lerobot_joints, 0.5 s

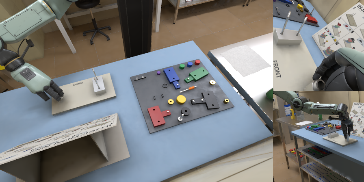R joints 29 48 38 37 -90 -97, 690 -204 66, 0 0 -100, 41 91 1, 32, tips 20 30 148, 31 82 150, 9 81 150, -13 48 80. Torso joints 751. Base. Camera 936 246 600, -51 -14 -85, -20 98 -4
{"j1.pos": 29.4, "j2.pos": 47.5, "j3.pos": 37.9, "j4.pos": 37.1, "j5.pos": -89.6, "j6.pos": -97.2, "grip.pos": 28, "thumb_x.pos": 19.7, "thumb_y.pos": 30.2, "thumb_z.pos": 148.5, "index_x.pos": 30.8, "index_y.pos": 81.9, "index_z.pos": 150.1, "middle_x.pos": 8.6, "middle_y.pos": 80.9, "middle_z.pos": 150.2, "ring_x.pos": -13.4, "ring_y.pos": 48.1, "ring_z.pos": 79.6, "t1.pos": 751.5, "forward.pos": 0.0, "left.pos": 0.0, "turn_left.pos": 0.0}

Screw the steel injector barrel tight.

{"j1.pos": 29.4, "j2.pos": 47.5, "j3.pos": 38.0, "j4.pos": 37.2, "j5.pos": -89.6, "j6.pos": -97.2, "grip.pos": 10, "thumb_x.pos": 20.5, "thumb_y.pos": 42.9, "thumb_z.pos": 145.8, "index_x.pos": 30.0, "index_y.pos": 74.0, "index_z.pos": 148.9, "middle_x.pos": 7.6, "middle_y.pos": 72.4, "middle_z.pos": 148.4, "ring_x.pos": -13.4, "ring_y.pos": 48.1, "ring_z.pos": 76.6, "t1.pos": 751.5, "forward.pos": 0.0, "left.pos": 0.0, "turn_left.pos": 0.0}
